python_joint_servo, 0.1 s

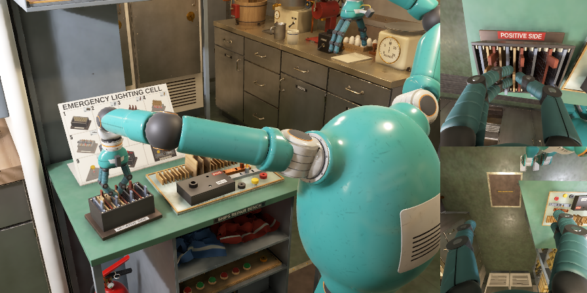R joints 156 80 -104 92 135 -115 -44, 329 -271 457, 0 0 -100, 0 100 0, 126, tips 0 -75 146, 12 74 147, -12 74 147. L joints 104 91 -110 76 -70 76 -89, 450 560 107, 0 4 -100, 2 -100 -4, 1, tips 0 10 145, 12 -8 146, -12 -8 146. Torso joints 481. Base. Camera -717 938 843, 75 -49 -45, -55 -83 -1
right.servo_j([2.719, 1.388, -1.807, 1.600, 2.358, -2.001, -0.764])
right.gripper.move(0.126)
right.move_thumb(0.000, -0.075, 0.146)
right.move_index(0.012, 0.074, 0.147)
right.move_middle(-0.012, 0.074, 0.147)
left.servo_j([1.809, 1.588, -1.925, 1.323, -1.216, 1.319, -1.558])
left.gripper.move(0.001)
left.move_thumb(0.000, 0.010, 0.145)
left.move_index(0.012, -0.008, 0.146)
left.move_middle(-0.012, -0.008, 0.146)
torso.move(0.481)
base.move(0.000, 0.000, 0.000)

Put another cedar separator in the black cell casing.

left.gripper.move(0.006)
left.move_thumb(0.000, 0.013, 0.145)
left.move_index(0.012, -0.011, 0.146)
left.move_middle(-0.012, -0.012, 0.146)
